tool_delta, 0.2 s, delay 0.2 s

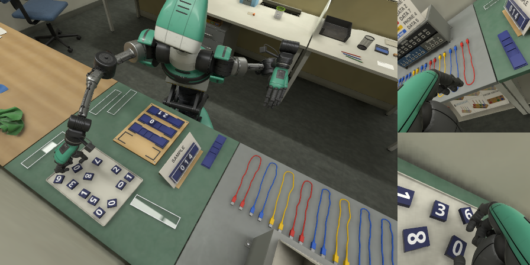R -452 791 364, 0 100 -1, -73 0 -68, 25, tips 17 19 106, 16 74 107, 6 43 74, -10 40 66, -21 39 59. L 378 606 673, 0 100 0, 25 0 97, 96, tips 15 12 123, 21 -106 124, 4 -106 125, -13 -107 122, -28 -104 102. Base. Camera 821, 7 81 59, 100 -9 0

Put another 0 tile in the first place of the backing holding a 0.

R500500509500500500500t500500500i500500500m500500499r500500500l500501500 L500500500 B500500500
